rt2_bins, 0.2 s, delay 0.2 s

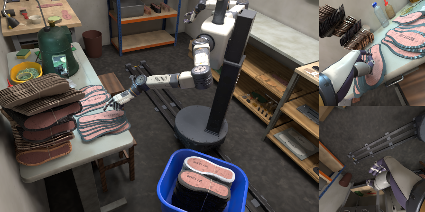R 467 -563 884, 93 -21 -31, -31 7 -95, 20, tips 15 29 124, 21 65 125, 4 64 125, -12 65 121, -27 68 109. L 350 715 786, 17 25 -95, -55 -78 -31, 0, tips 33 -78 95, 29 -110 121, 6 -40 64, -10 -38 59, -22 -38 54. Base. Camera -276 1535 1706, 31 -69 -65, -89 -45 6

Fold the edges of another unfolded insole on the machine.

0 128 128 128 128 128 128 201 128 128 128 128 128 128 128 128 128 128 128 128 128 128 128 128 128 126 128 128 128 255 128 128 128 128 128 128 128 128 128 128 128 128 128 128 128 128 128 128
